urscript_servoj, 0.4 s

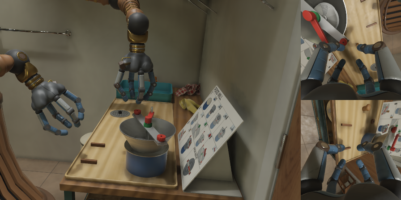R joints 70 55 -131 136 4 -74 114, 511 -110 945, 59 18 -78, 72 -56 41, 60, tips 0 -39 179, 39 0 179, 0 40 179, -40 0 179. L joints 26 85 -104 91 -96 75 -81, 705 49 1028, 1 0 -100, -85 -53 -1, 60, tips 0 40 179, 39 0 179, 0 -40 179, -39 0 179. Torso joints 485. Base. Camera 958 -901 1337, -19 93 -31, 97 22 6
servoj([1.2204, 0.9638, -2.2857, 2.3744, 0.0636, -1.2995, 1.9922]) # right
rq_move(177) # right
set_thumb([0.000, -0.039, 0.179]) # right
set_index([0.039, 0.000, 0.179]) # right
set_middle([0.000, 0.040, 0.179]) # right
set_ring([-0.040, 0.000, 0.179]) # right
servoj([0.4514, 1.4909, -1.8186, 1.5880, -1.6734, 1.3175, -1.4204]) # left
rq_move(177) # left
set_thumb([0.000, 0.040, 0.179]) # left
set_index([0.039, 0.000, 0.179]) # left
set_middle([0.000, -0.040, 0.179]) # left
set_ring([-0.039, 0.000, 0.179]) # left
set_torso([0.485])
set_base([0.000, 0.000, 0.0000])

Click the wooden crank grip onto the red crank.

servoj([1.2197, 0.9630, -2.2857, 2.3723, 0.0636, -1.2991, 1.9922]) # right
set_thumb([0.000, -0.039, 0.178]) # right
servoj([0.5782, 1.4296, -1.9196, 1.6846, -1.7673, 1.2465, -1.5646]) # left
rq_move(176) # left
set_index([0.039, 0.000, 0.178]) # left
set_base([0.000, 0.000, 0.0001])
